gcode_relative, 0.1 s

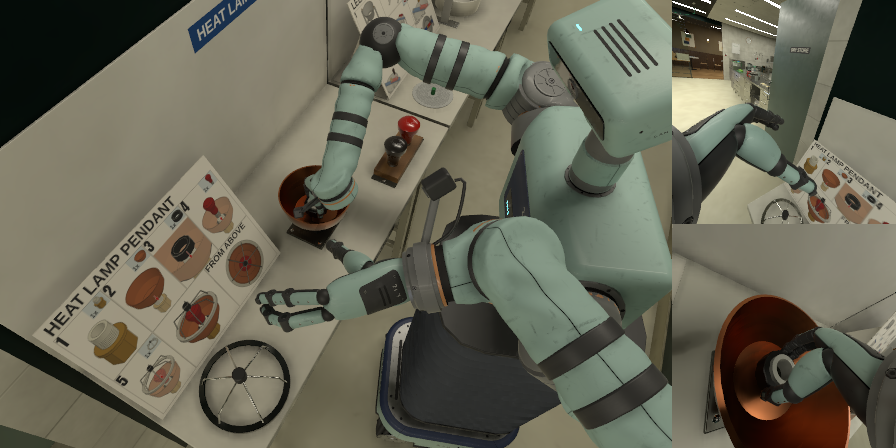R 464 -141 76, 0 0 -100, 49 -87 0, 48, tips 12 8 105, 19 68 105, 3 68 105. L 388 263 514, 75 -40 -53, -54 -83 -13, 81, tips 13 10 103, 18 -89 104, 3 -89 105. Base. Camera 320 475 935, 8 -55 -83, -99 -16 0

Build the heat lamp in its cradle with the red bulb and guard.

T1 G91 G1 X-0.5 Y-0.5 Z-0.1 A0.0 B0.0 C-11.5 S33.3
T2 G91 G1 X-0.1 Y-0.3 Z0.1
